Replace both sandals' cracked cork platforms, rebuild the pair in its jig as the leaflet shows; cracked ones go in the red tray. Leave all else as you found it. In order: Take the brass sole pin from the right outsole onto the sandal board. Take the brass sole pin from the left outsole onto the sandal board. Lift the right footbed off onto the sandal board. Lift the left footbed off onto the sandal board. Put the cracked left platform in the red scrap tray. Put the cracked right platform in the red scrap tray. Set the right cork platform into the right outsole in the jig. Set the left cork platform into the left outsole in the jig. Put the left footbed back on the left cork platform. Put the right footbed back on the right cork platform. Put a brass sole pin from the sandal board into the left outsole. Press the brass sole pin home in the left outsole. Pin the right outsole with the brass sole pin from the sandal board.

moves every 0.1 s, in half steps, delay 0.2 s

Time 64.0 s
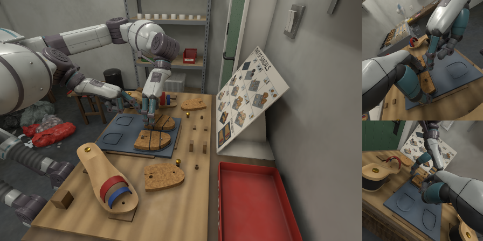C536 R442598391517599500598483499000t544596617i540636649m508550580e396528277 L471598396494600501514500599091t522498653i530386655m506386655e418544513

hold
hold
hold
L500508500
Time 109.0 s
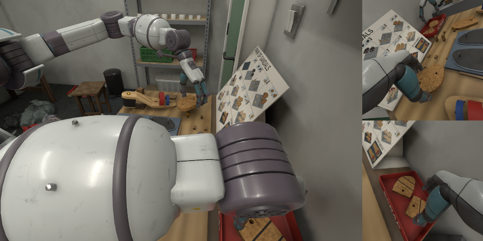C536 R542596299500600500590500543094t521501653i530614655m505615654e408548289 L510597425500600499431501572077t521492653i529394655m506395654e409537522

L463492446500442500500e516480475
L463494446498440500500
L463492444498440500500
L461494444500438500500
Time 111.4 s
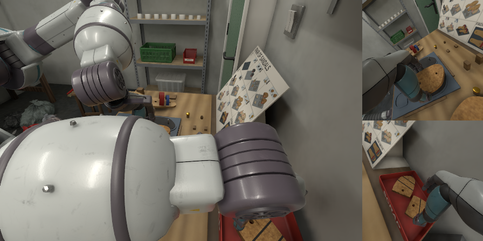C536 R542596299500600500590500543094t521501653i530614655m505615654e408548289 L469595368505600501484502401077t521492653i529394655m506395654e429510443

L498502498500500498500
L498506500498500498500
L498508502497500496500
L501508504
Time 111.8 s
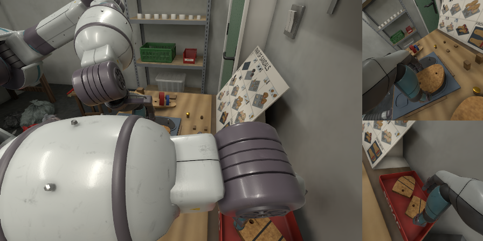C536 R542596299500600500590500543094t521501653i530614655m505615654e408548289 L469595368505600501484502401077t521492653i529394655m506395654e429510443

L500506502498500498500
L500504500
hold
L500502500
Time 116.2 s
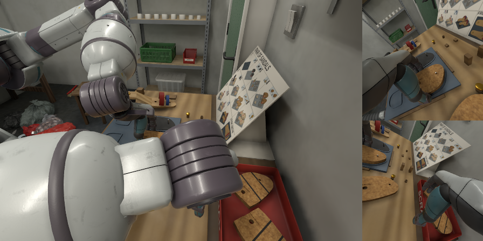C536 R515598313502600500554499584094t521501653i530615655m505616654e395551268 L469604369504600500484501401084t520496653i530391654m506392654e431515443

R408510550503444504500e486518482 L500482502500504500500t501500500i500498500m500499500
R409510548503444504500e487516486 L499476506500508500500t500498500i500501500
R413516545502448502500e494518489 L497472515500518500500t500498500i500502500
R420520542500452502500e495518493 L496472523500530500500
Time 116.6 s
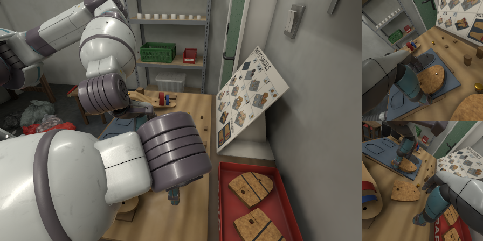C536 R497599323501600501519499598094t521501653i530615655m505616654e391554262 L469601369504600500482501402094t521500653i530385655m506386655e431514444

R435524533500458502500e502518500 L494478534500542502500
R450522528501464504500e505514505 L495484540500552502500t500499500
R470516516 L496488545500556500500
R487508508500492502500 L494490546498558500500
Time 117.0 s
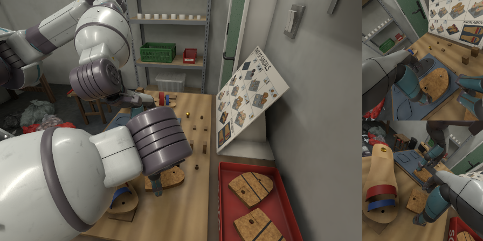C536 R482603330501600502487499599094t521501653i530615655m505616654e389557260 L468596374503600500460501408092t521498653i530386655m506386655e429509452

L494488544498560500500e474486599
L492490544500560502500e479512606
L494488544500560500500e483542617
L494492546500558500500e487572625
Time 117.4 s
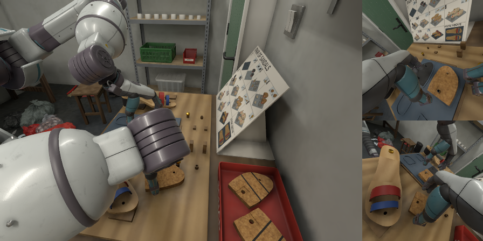C536 R479605332500600502481498598094t521501653i530615655m505616654e389559260 L467594383503600499426501432091t521498653i530386655m506386655e425507470

L497490547498558500500e476570623
L496490545498558500500e468570622
L494488546500558500500e458556614
L494488546500558500500e450542603
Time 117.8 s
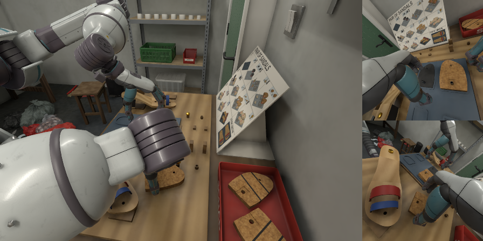C536 R480605332500600502481498598094t521501653i530615655m505616654e389559260 L466592392502600499405501468091t521498653i530386655m506386655e421517494

L494488544500560500500e443534598
L494490544498560502500e440536593
L494490546498560502500e437534587
L494490546498558500500e436532581
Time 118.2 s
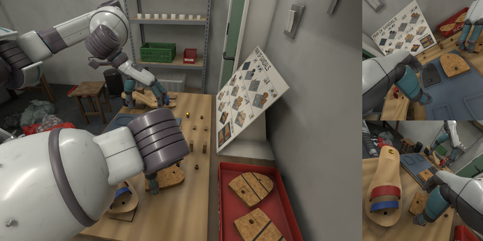C536 R479605332500600502481498598094t521501653i530615655m505616654e389558260 L464589400502600499400502509091t521498653i530386655m506386655e412526515

L494488544498558500500
R500500500 L494488544498558502500
L496488543500560502500
L496490543500560502500
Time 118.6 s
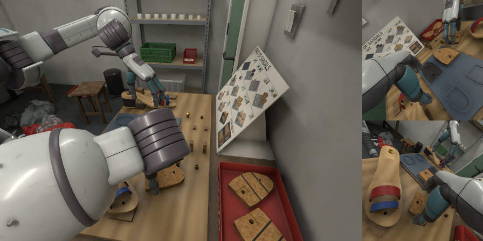C536 R479605332500600502481498598094t521501653i530615655m505616654e389559260 L463587409501600499412501548091t521498653i530386655m506386655e400533530

L494490544498560502500e466524533
L496490545498558502500e472520526
L496488543498558502500e483516516
L494490542500560502500e490514510
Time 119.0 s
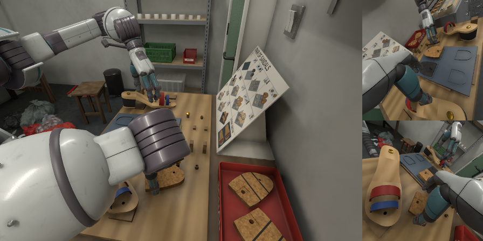C536 R479605332500600502481498598094t521501653i530615655m505616654e389559260 L462585418501600499440501580091t521498653i530386655m506386655e391539539

L496490542500558502500
L497488539500554502500
L496490533501546504500
L497494525501538504500
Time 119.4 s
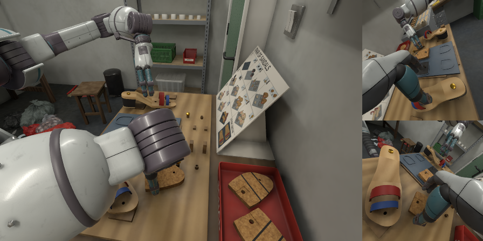C536 R479605332500600502481498598094t521501653i530615655m505616654e389559260 L461583427502600499476501597091t521498653i530386655m506386655e388542542

L498496513500522502500
L501498504
hold
hold
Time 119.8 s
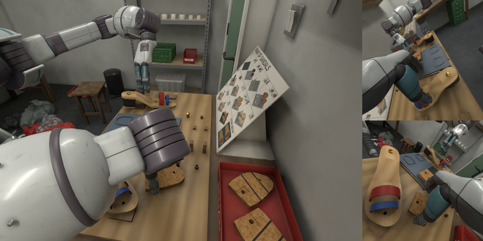C536 R479605332500600502481498598094t521501653i530615655m505616654e389559260 L460582432501600499498501600091t521498653i530386655m506386655e389544542

R500508500
R500518502500500502500
R500524502
R500522500
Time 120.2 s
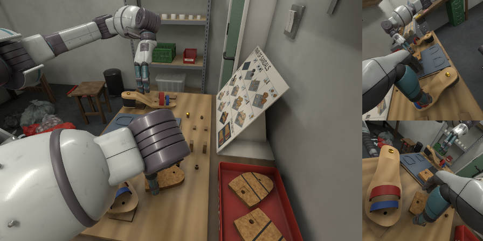C536 R479606332500600502481498598094t521501653i530615655m505616654e389559260 L460582432501600499498501600091t521498653i530386655m506386655e390544541

R500514500
hold
R500504500
hold
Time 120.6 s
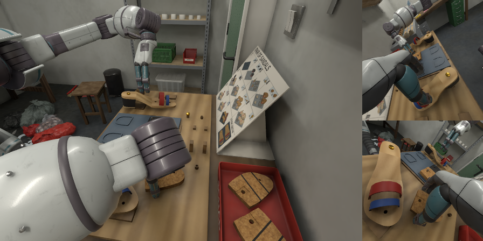C536 R479609332499600502481498598094t521501653i530615655m505616654e389561261 L460582432501600499498501600091t521498653i530386655m506386655e390544541

hold
Rt500504500i500497500m500497500
Rt500506500i500496500m500495500
Ri500496500m500495500
Rt500507500i500496500m500495500
Ri500496500m500495500
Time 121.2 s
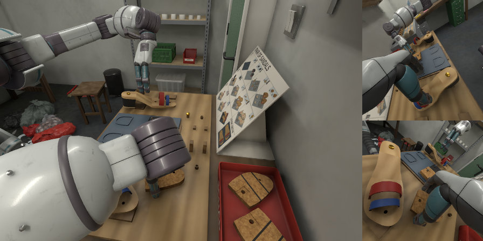C536 R479609332499600501481499598091t521502653i530613655m506613654e389561261 L460582432500600499498501600091t521498653i530386655m506386655e390544541

Rt500507501i500496500m500495500
Rt500507501i500496500m500495500
Ri500496500m501500500
Rt500501500i500495500m500501500
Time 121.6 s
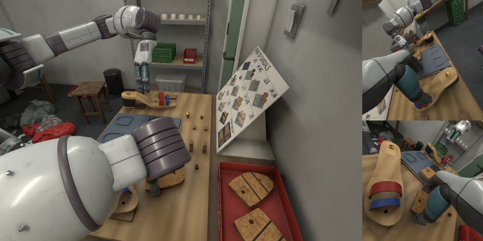C536 R479609332499600501481499598083t521504653i530607655m506607655e389561261 L460582432500600499498501600091t521498653i530386655m506386655e390544541

Rt501508501m500497500
Rt502529499i500484499m500490499
Rt503548493i499473496m500484497
Rt504554490i499469495m500483497
Rt504554489i499468494m500482497
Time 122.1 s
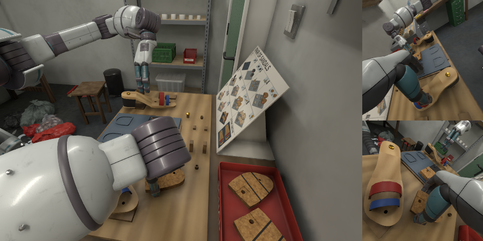C536 R479609332499600501481499598079t521505654i530604655m506605655e389561261 L460582432500600499498501600091t521498653i530386655m506386655e390544541

Rt504554489
hold
Ri500467494
hold
hold
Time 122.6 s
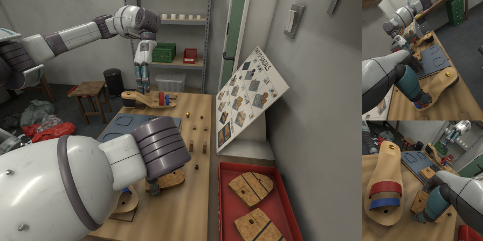C536 R479609332499600501481499598077t521507654i530603655m505605654e389561261 L460582432500600499498501600091t521498653i530386655m506386655e390544541

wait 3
R500494502 L492510501500500512500t500497500i500502500m500502500
R500482502 L483520505499498525500t500495500i500503500m500501500
R499462506500502500500e500478500 L477530508496496533500t501480500i500513500m500507499e506508497
R498446513500504500500e502468502 L475530509495496536500t500499500i500502500m500503500e506510501
R495430529500508498500e500464502 L473530509495496536500t500504500e506512497
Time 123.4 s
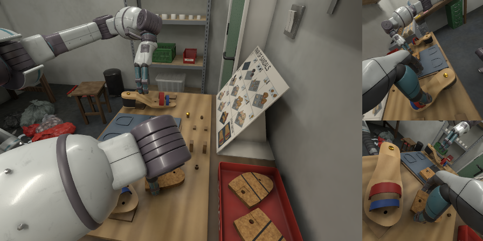C536 R479608332499600501481498598077t522507654i530603655m505605654e389561261 L458583432493600499497501600087t521495653i530388655m506387655e390545541

R494432546500512500500e505468507 L477528508496498531500
R492440567500514498500t502553489e506468509 L487518505497498519500
R489454583502514498500e511472514
R488468598502514498500e511478516
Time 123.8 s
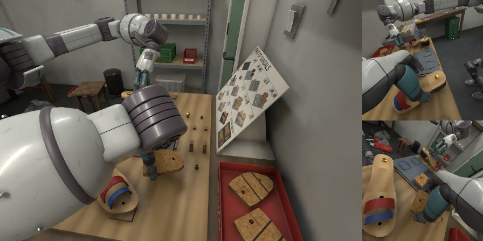C536 R479595337500600501486499599077t522507654i530603655m505605654e390554261 L452589434470595495494503600082t521493653i530391655m506391654e391547541

R485484605502514500500e516486521
R486500609502514498500e521492527
R488504610502514498500e522488530
R484512611502514498500e525490534
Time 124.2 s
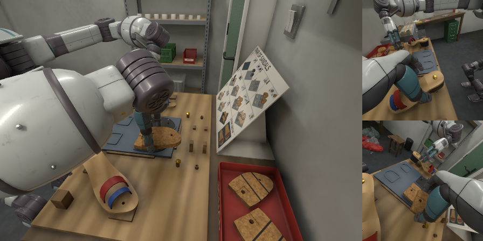C536 R477589356500600501496499600077t520507654i530603655m505605655e393549265 L451590434467594495494503600083t521494653i530390655m506391655e391548541

R484514609502514498500e525490536
R487520604502514498500
R489524594502514498500
R490530577502512498500
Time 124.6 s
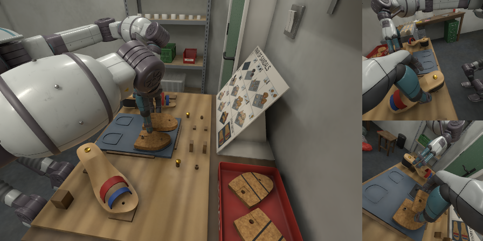C536 R474590378502600501506499600077t520507654i530603655m505605655e397547272 L452590434467594495494503600083t521494653i530390655m506390655e391547541

R491528559502510498500e515496524
R494518534
R498506513
hold
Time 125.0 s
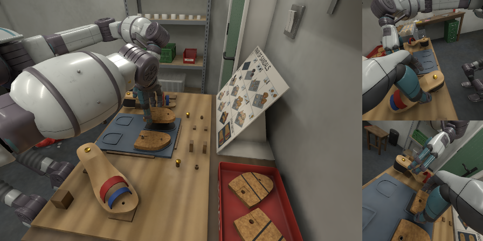C536 R472595394503600501514499599077t520507654i530603655m505605655e402546279 L452590434467594495494503600083t521494653i530390655m506390655e391547541

hold
hold
hold
R500504502497500496500
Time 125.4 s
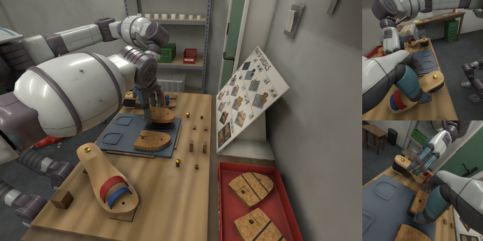C536 R472596396503600502515498599077t520507654i530603655m505605655e402546279 L452590434467594495494503600083t521494653i530390655m506390655e391547541

R498508502497502494500
R498510502497502494500
R498508502497502496500
R500506502t505553489m501481496
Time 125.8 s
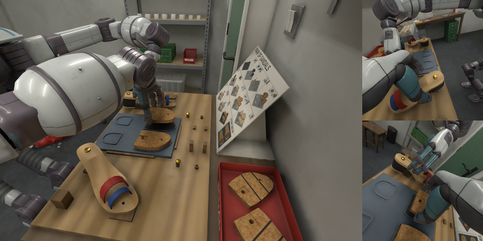C536 R472597396506600500516499599077t520507654i530603655m505605655e402545280 L452590434467594495494504600083t521494653i530390655m506390655e391547541

R500506502
R500504500
hold
hold
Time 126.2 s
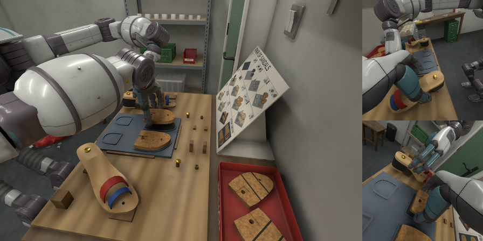C536 R472599397507600499516500599077t521507654i530603655m506605654e402545280 L452590434467594495494504600083t521494653i530390655m506390655e391547541

hold
R500502500
R500506500500498500500
R500508500
R500510500500500502500
R500510500501500506500
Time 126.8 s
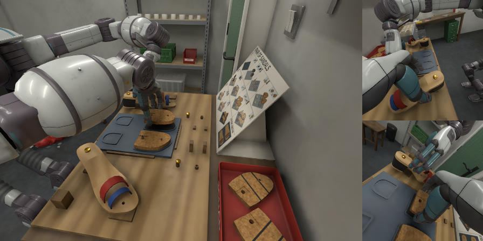C536 R472599397507600499516500599077t521507654i530603655m506605654e402546279 L452590434467594495494504600083t521494653i530390655m506390655e391547541

R500514500501500506500
R502514500501500504500
R500516500
R500518500
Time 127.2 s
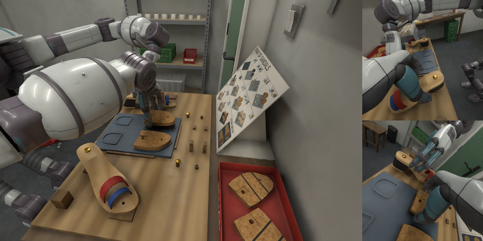C536 R472600396504600500516500599077t521507654i530603655m506605654e403547280 L452590434467594495494503600083t521494653i530390655m506390655e391547541

R500520500
R500520500
R500518500
R500518500
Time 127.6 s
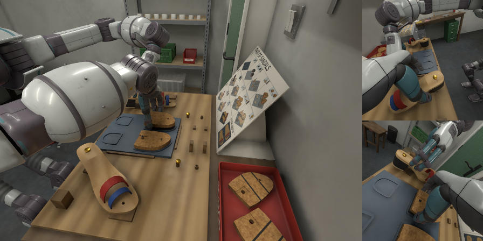C536 R472602396503600500516500599077t521507654i530603655m506605654e403549280 L451590434467594495494503600083t521494653i530390655m506390655e391547541

R500516500e503500504
R500516500
R500516500
R500516500
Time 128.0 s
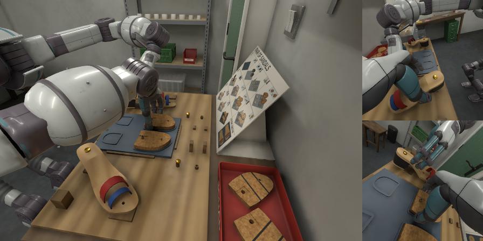C536 R472605396503600500516500599077t521507654i530603655m506605654e403550280 L452590434467594495494503600083t521494653i530390655m506390655e391547541

hold
hold
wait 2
R500512500t503541494i499475497m501486498 L496512499t500498500i500502500m500502500
R500508500t501514500i500491500m500495500 L489522496498498500500t500495500i500505500m500505500
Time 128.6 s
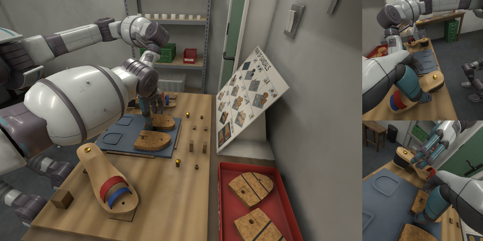C536 R472605396504600500516500599077t521507654i530603655m506605654e403549280 L451590434467594495494503600083t521494653i530390655m506390655e391547541

R500504500t500499500i500501500m499500500 L487530496i500505500m500505500
R500502500m500501500 L487528498t500495500i500505500m500505500
R500500500i500501500 L493520497t500496500i500505500m500505500
Rt500501500m500501500 L498510498t500496500i500505500m500505500
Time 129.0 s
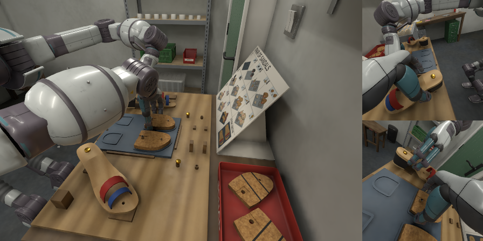C536 R472605397504600500516500599080t521504653i530604655m505606655e403549280 L449594433467594494493504600074t522489653i530395655m506395655e390549542

Rt500499500i500503500m500503500 Lt500496500i500505500m500505500
R500498500t500495500i500509500m500507500 Lt500496500i500505500m500505500
R498494500i500509500 Lt500496500i500505500m500505500
R498488500t500499500i500505500 Lt500496500i500505500m500505500
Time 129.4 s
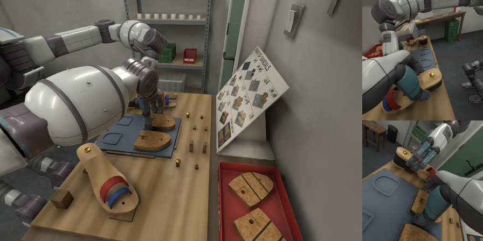C536 R472605396503600500516500599084t521503653i530607655m505609655e403549280 L449596433467594494493504600063t522485653i530401655m506401655e390550542

R500480498500504500500t500502500 Lt500496500i500505500m500505500
R501474494498512500500 Lt500499500i500501500m500501500
R502474489498524500500i500499500e488458488 Lt501481497i500511498m500505498
R501476486498534500500 Lt503463491i500522495m500511496
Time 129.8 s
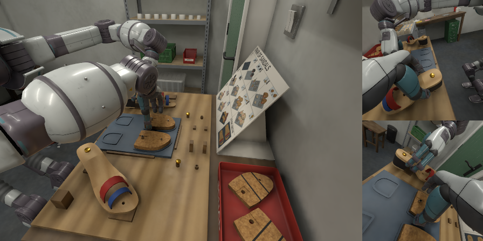C536 R472602396503600500518500598093t521501653i530614655m505614655e403548280 L449596433467594494493504600056t522482653i530406655m506406655e389550542

R504482479498546500500 Lt504450484i500531491m500516495
R503486475498556502500 Lt504452485
R505490473498560502500e475434486 Lt505451484i499533491m501519495
R505490473498560502500
